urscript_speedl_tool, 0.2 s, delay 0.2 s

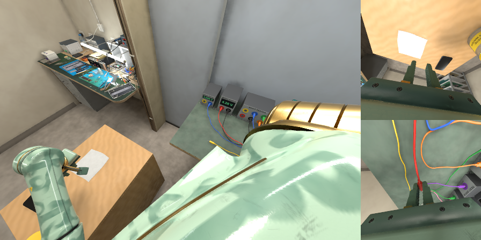R 499 547 221, 38 92 -11, 29 -1 96, 10. L -458 517 147, -38 91 16, -36 1 -93, 26. Base. Head -40 52. Camera 661, 0 78 62, 100 0 0

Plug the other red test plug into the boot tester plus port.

speedl(in_tool([0.083, 0.136, -0.040, -0.27, -0.01, -0.67]), a=5) # right
rq_move(255) # right
speedl(in_tool([0.000, 0.000, 0.000, 0.00, 0.00, 0.00]), a=5) # left
rq_move(195) # left
set_base([0.000, 0.000, 0.00])
set_head([0.00, 0.00])
